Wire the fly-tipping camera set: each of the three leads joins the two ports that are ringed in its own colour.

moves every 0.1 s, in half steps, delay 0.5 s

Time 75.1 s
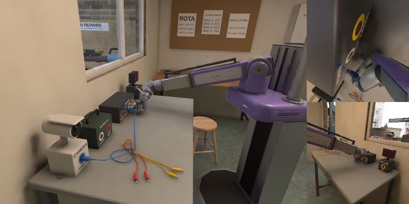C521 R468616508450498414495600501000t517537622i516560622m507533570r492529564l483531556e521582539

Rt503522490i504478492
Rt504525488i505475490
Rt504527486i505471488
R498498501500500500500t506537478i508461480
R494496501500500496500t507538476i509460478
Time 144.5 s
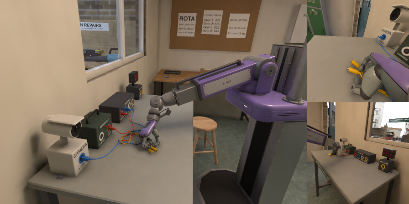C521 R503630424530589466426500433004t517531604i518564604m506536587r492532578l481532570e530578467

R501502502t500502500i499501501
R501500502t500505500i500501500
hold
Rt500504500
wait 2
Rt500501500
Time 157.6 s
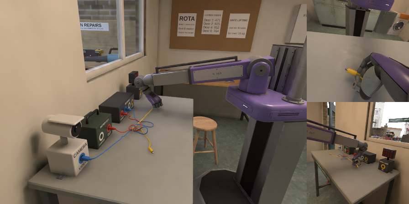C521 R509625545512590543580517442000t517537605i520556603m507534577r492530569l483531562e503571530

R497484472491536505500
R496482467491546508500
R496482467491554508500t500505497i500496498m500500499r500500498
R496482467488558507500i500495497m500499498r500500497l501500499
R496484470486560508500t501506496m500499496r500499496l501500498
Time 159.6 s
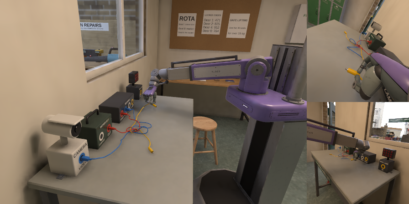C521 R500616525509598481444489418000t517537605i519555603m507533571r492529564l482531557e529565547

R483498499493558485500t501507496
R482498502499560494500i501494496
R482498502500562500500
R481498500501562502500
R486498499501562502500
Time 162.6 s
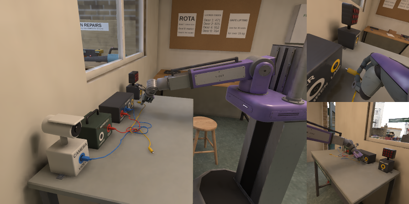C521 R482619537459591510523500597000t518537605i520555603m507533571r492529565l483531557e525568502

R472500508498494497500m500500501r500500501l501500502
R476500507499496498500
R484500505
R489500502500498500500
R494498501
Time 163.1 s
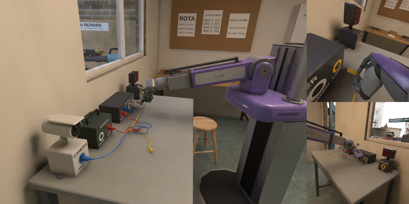C521 R480619538461592509521499598000t518537605i520556603m507534576r492529569l483531561e523568502

R494500501500500500500
R492500502500502500500
R489500502500504500500r500500499
R489500502500504500500i500496498r500500498
R488500500501504502500t501505497i500495498m500500498r500500497l501501499
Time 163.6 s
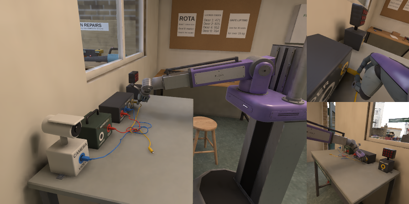C521 R475619539462592507518500598000t518537605i520556603m507533577r492530570l483530563e518568504

R487500501499504503500t502506497m500499497r500499496l501500498
R484500500498504501500i501494497m500499496r500499496l501500497
R482500502500504500500t502507496m500499496r500499496l501500497
R482502502m500500496r500500496
Rl501500498
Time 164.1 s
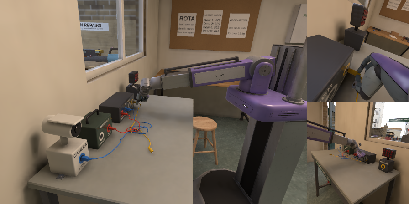C521 R473619539462592508520500598000t516537605i519556603m507533577r492530570l483531562e515568504

Rm500500498r500500497
hold
hold
R496500500
R501500502
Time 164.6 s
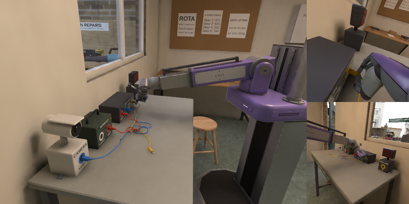C521 R472619540462592510524500597000t515537605i519556603m507533571r492529565l483531558e513569504

R504500502499498498500
R505500501499496498500
hold
Rt501506496i501495497
R501500502t501504497i501497498m500500501l500501501
Ri501497499m500500504r499501501l501501504
Rm500501505r499501503
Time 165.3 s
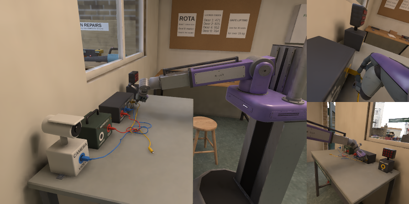C521 R472619539462592509523500597000t516537605i519555603m507533570r493528564l483530557e513568504

Rt501505497i500496498l501500504
Rm500500501
Rt501504497i500497498m500500501
Rt501500498i500502500m499501503r500500503l500501504
Rt500495499i499508502m499500507l500501506
Rt500494500i499510502m499503510r500500506l500500504
Rt500494501i498509502r500500505l500500503
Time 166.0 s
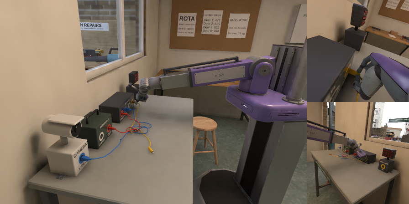C521 R472619540462592508522500598000t517537605i520555603m507533575r492529567l483531560e514568504

Rt500497500i499504501r499500504l500501502
Rm500501503r499502504l500501506
Rl500501505
Rl500501502
Rl500501502
hold
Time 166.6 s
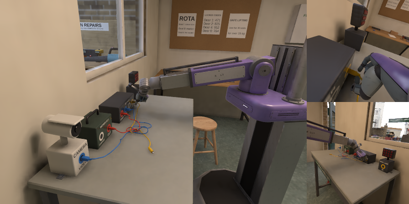C521 R472619540462592508522500598003t517531605i518564605m506535584r492529574l482531565e514568504

Rl500500501
hold
R504498500
R511488495
R519476489
R528466469501500497500
R532460445501496497500
R532464417500478496500
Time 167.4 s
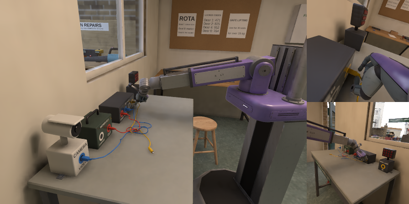C521 R472619540462592508522500598006t517530604i518566605m506536587r491532579l482532570e514568504

R529472402500458496500
R522482398498442497500
R517488398496434498500
R513494403496432498500
R513500406495432499500
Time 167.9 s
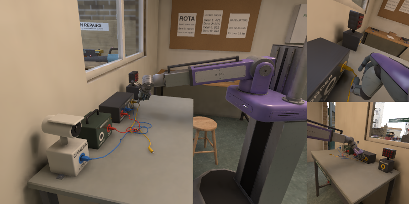C521 R478612531463593508519499598006t517530604i518566605m506536587r491532579l482532570e519563499

R511504407493430500500
R511504407491430501500
R509504408492430502500
R510506409492430502500
R510508409492430502500
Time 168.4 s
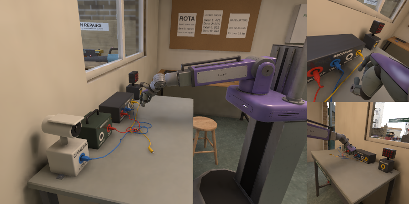C521 R483609505468594488468501595006t517530604i518566605m506536587r491532579l482532570e536558487

R510508409492430502500
R512510408490430504500
R512510408490430504500
R513512406490430504500
R514512405491432505500
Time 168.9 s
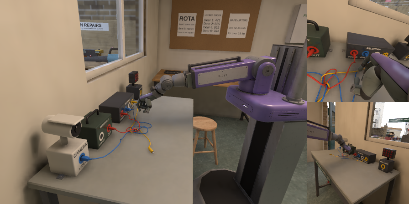C521 R486610480482593467420505560006t517530604i518566605m506536587r491532579l482532570e545558484

R517516401491430505500
R518516402494432506500
R515518409496442505500
R515516421495454503500
R513514441497472502500
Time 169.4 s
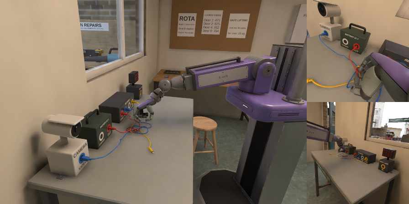C521 R490613456503590457400505503006t517530604i518566605m506536587r491532579l482532570e542561482

R510512459
R505508478
hold
hold
hold
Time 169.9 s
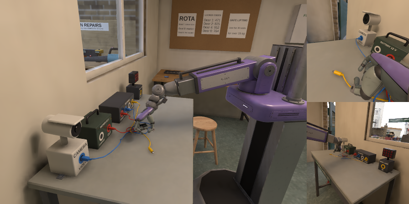C521 R494617434520589460410501456006t517530604i518566605m506536587r491532579l482532570e533567473

R511506487
R516516472
R520530464
R518542468
R514544477
R507538489
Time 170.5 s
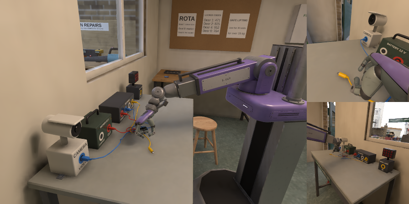C521 R495618429521589460411500454006t517530604i518566605m506536587r491532579l482532570e533568469

R502526496
R502518499
hold
hold
R503502501t500502500i500499500
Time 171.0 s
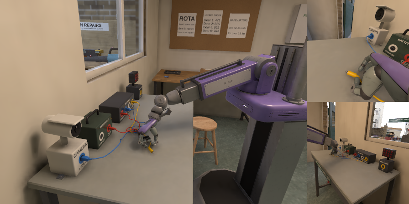C521 R499627422521589460411500454006t517530604i518566605m506536587r491532579l482532570e536575463

R503500501t500505500i500496500
hold
Ri501496500
R501500502t500502500i501496499
Ri501495499
Rt499502500i500495499
Rt500499500i500499500
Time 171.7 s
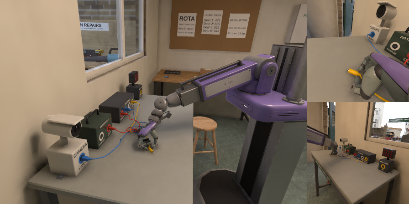C521 R499630422521589460411500454002t518533604i518563604m506536587r491532579l482532570e536578463

Rt500502498i500498498m500499497r500499496l501499498
Rt500501499i500499499m500498496l501499496
R503494501t500503499i500498499m500498496r500499496
R503486501m500498496r500499496l501500497
R502476503m500499496r500499496l501500497
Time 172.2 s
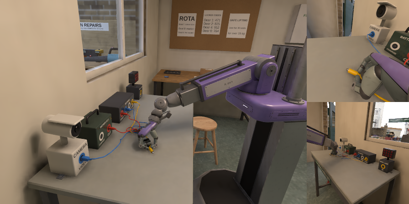C521 R499630422521589460411500454000t518535604i519558604m506536587r491532579l482532570e536578463

R501468506t500502499i500498499r500499496
R500460516t500502499m500500497r500500496
R501458525i501497499
R502464529r500500498
R502476527
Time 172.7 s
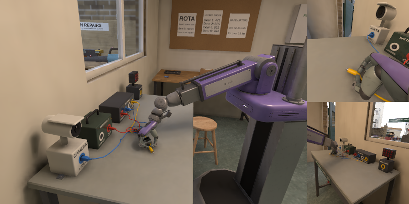C521 R499628422521589460411500454000t518536604i519557603m506534582r491530574l482531565e536577463

R500488516
hold
hold
hold
R506500510498490501500
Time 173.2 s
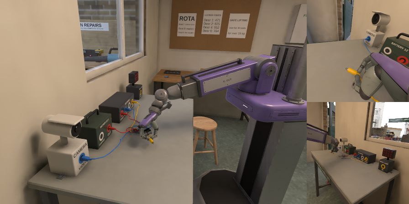C521 R499619427521589460411500454000t518537604i520557603m506534579r492530571l483531563e536570467

R511500519498478501500t500503498i500497498m500500499r500500498
R516502526500468500500l501500500
R519504531500460500500
R521504539500454500500m500499499r500500497
R522504543499450503500t500504498i501496499m500499498l501500500
R522504543498450508500i501496498m500499497r500500496l501500499
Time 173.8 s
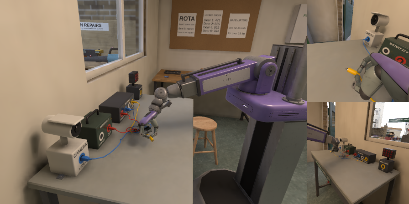C521 R499618428522589460412500452000t518537604i520557603m506534579r492530571l483531563e536569469

R523504545498450515500t500505497i501495498m500499496r500499496l501500498
R522504543497454523500t500506496i501494496m500499496r500499496l501500497
R519504542498456527500t500507496m500500496r500500496
R517506543502456527500i501494497r500500496l500500498
R518506545506454522500t501506496i501495497
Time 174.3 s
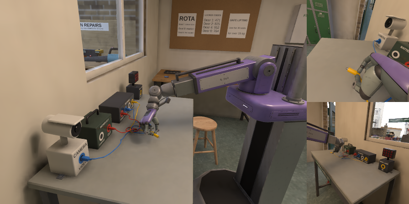C521 R504619437533590470434499425000t518537604i519556603m507533577r492530570l483531562e529570477

R519506550509452515500i501495497m500500499
R519508550513450511500t501507496i501494497r500500498
R518510552516450507500l501500500
R521508557516450504500i501494496
R521508565519450500500t501508495m500500499
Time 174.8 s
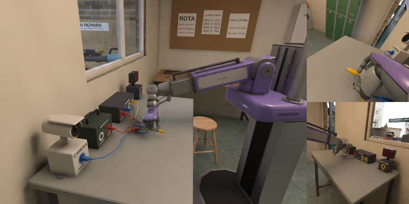C521 R509621448525595481471488405000t517537605i520555603m507533571r492529566l483531558e526571486

R519508570520452497500
R515506575519454493500
R511504580517458490500
R503504582514462489500
R499504583514464492500
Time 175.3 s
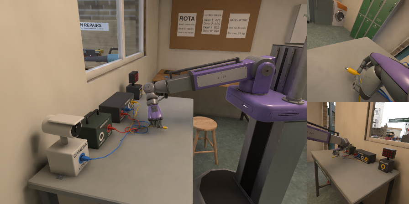C521 R513623462519598500515498401000t518537605i520555603m507533571r492529564l483531557e521569489

R496504585513468494500
R493504584511472495500
R493502584510476496500
R493502584509478499500
R494502586509484499500
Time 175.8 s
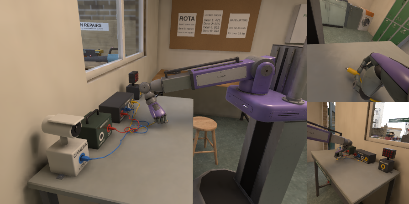C521 R516625482520596521551508414000t518537605i520555603m507533570r493529564l483531557e515569493

R495502588507488500500
R498500585507492500500
R498500585507494500500t501507496i501495497
R500500584t500505497i500496498m500500501r499500499
R498500585504496500500t501504498i500497499m500500503r499501500l501500503
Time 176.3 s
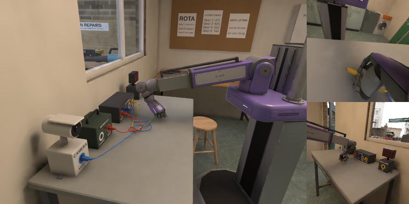C521 R514626503516593532570512430000t517537605i520555603m507533570r493529564l483531557e509570502

R500500584504496500500m500500504r499501502l501500504
R500500584504496500500m500500504l501500504
R501500579504498500500m500501504r500500502l501500504
R501500570
R502500557503500498500
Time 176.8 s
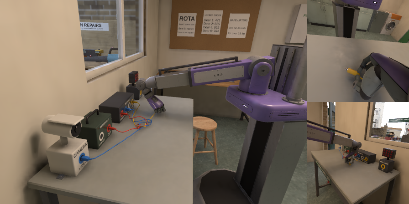C521 R513626525514592538575515435000t517537605i520555603m507533570r492529564l483531557e508571517

R503498547
R502498527
hold
hold
hold
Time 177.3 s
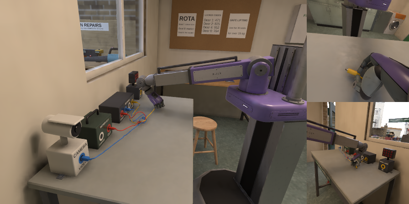C521 R513626546514591540576516438000t517537605i519556603m507533575r492529568l483531561e507572533

hold
hold
hold
hold
hold
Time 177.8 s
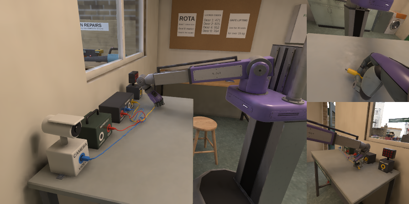C521 R513626552514590541577516438000t517537605i519556603m507533576r492529569l483531561e506572538

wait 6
R502500503
R503500512
R505500523t501504497
R506500534
R509502541503500501500i501496498
R511502549r499500498
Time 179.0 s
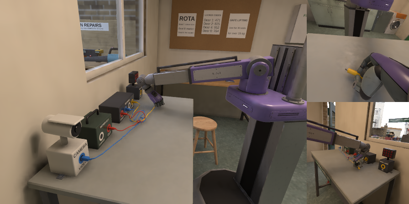C521 R513626552514590541577516438000t517537605i519556603m507533576r492529569l483531561e506572538

R512502554502502499500
R511500557501504497500
R512500558500504496500
R511500557
R511502557502502499500
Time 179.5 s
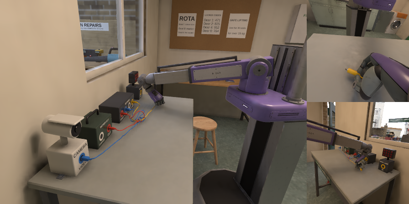C521 R514626560514590542576517438000t517537605i519556603m507533576r492529569l483531561e507572543

R511502552502502499500
R509502546
R510500539499500498500
R507500531499500498500
R506500517
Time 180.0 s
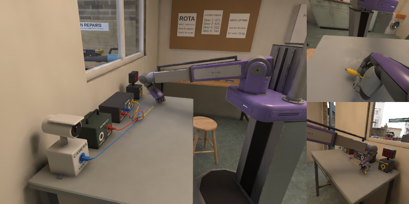C521 R517626574517589542575515436000t517537605i520556603m507533576r492529569l483531561e507573556

Rt501505497m500500499r500500498l501500500
Ri501495497m500499498r500500497l501500499
Rt501506496m500499497r500500496l501500498
Rt502507496i501494496m500499496l500500498
R504498507t502508495i501493496r500500496l500500498
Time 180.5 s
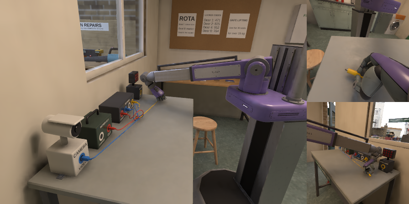C521 R518627584519589541575514435000t517537605i520556603m507533576r492529569l483531561e508574566

R507498519500502500500m500500497
R512498530500504500500i501494496
R515496540501508502500
R517496543501508502500
R515496540500506500500
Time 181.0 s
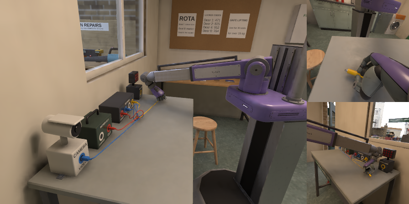C521 R519627584519589541575514435000t517537605i520555603m507532572r492529566l483531558e508574566

R508492521498512501500t503507496
R498486489497526507500
R494482466497540511500i500494498
R490480457498552515500
R487480456496560516500
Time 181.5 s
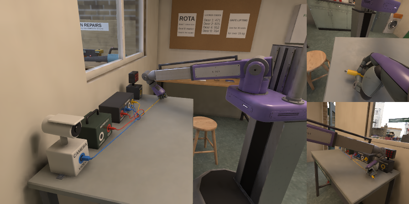C521 R522626592521589541572515432000t516537605i520555602m507533570r492529564l482530557e510573574

R487482459493562516500
R485484464491562515500
R485488467488562512500
R482490471487562513500
R482490474487562517500
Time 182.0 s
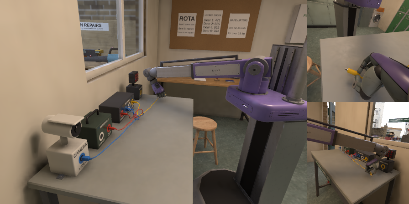C521 R520622587525591532547518414000t517537605i519554603m507532570r492529564l482530557e512569579

R482490478489560521500
R481492481490560522500
R481494484487560522500
R480494486484560519500
R482496490482560516500
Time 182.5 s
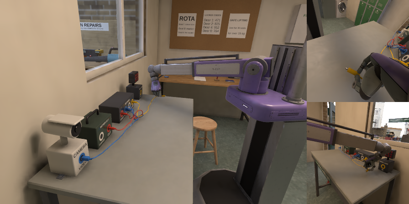C521 R516619578526596511494513401000t517537605i519554603m507532570r492529564l482530557e520564584

R482496494482560513500
R484496496479560508500
R482496497478560502500
R483498499474556492500
R486498499474552481500
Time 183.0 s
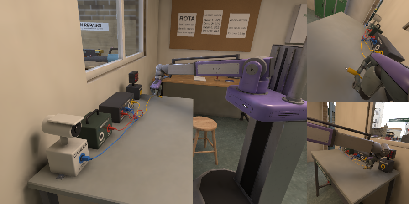C521 R510618573510599491445498417000t518537605i519554603m507532570r492529564l482530557e535564586

R486498499474550473500
R486498499478550471500t501506497i501496498
R486498499482552478500t501507496i501496497m500500501
R484498500491558489500
R486498499496562498500t501508495i501495497m501500500
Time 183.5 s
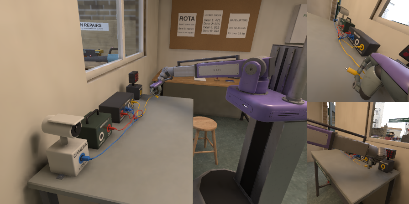C521 R505617572501595470411487456000t518537605i520554603m507532570r492529564l482530557e546568585

R488498500500562500500m500500499
R490500504500564500500
R493502507503562501500
R493502511503564501500
R496504516503564501500
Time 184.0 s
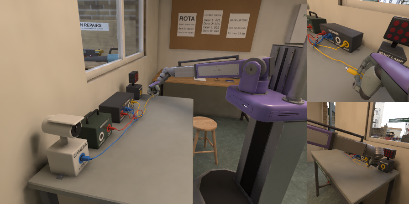C521 R501617571499589454400500503000t518537605i520554602m507532571r492529564l482530557e547568581

R496504521503564501500
R498506524502564499500
R498506524503562498500
R498504524504562495500
R497504525504562495500
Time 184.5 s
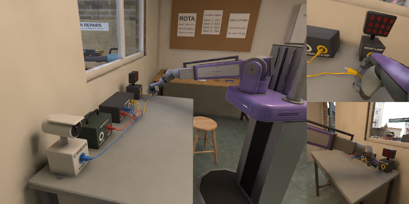C521 R497617574475589461417501555000t518537605i520554603m507532570r492529564l482530557e553568566

R495502526504564495500
R495502526502564496500
R494502529502564496500
R495502531502560496500
R498502527502552496500
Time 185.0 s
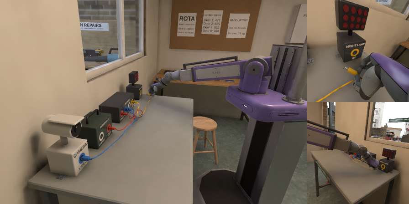C521 R496619580461590480458501591000t518537605i520554603m507532570r492529564l482530557e552568553

R499500522502540496500
R499500514501528497500
R499500510502518499500t500507496
Rt500505497i500497498m500500501
R501500502500502500500i500498499m500500504r499500501l501501503
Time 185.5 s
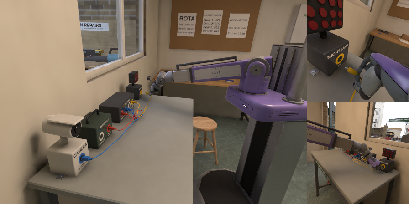C521 R494619588459591503510501599000t518537605i520554603m507532570r492529564l482530557e539569547

Rm500501506r499500503l501501504
Rl501500505
R502500499499500498500t500504497m500501504r500500502l501500504
R494498501499500494500
R488498503497498488500
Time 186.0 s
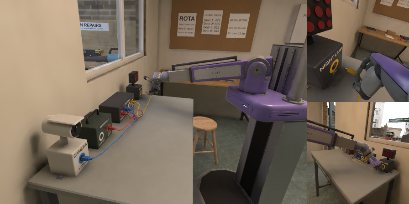C521 R494619591461591512528500596000t517537605i520554603m507532570r492529564l482530557e531569546

R484498505494496483500
R486496504494496478500
R488496503493496476500
R488496503493496476500
R486498504495496480500
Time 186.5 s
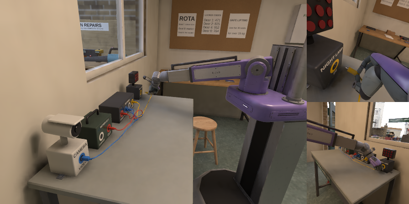C521 R493619592464593511528500596000t517537605i520555603m507533577r492529569l483531562e530569547

R484498505497498488500
hold
R497498502499500498500
hold
hold
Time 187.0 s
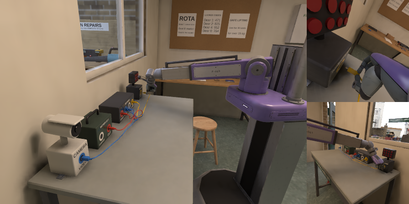C521 R490619592482598504525501597000t517537605i520555603m507533577r492529569l483531562e519566550

R503500501
R501500502501500502500
R499500503503500505500
R497500502503500505500
R494500501
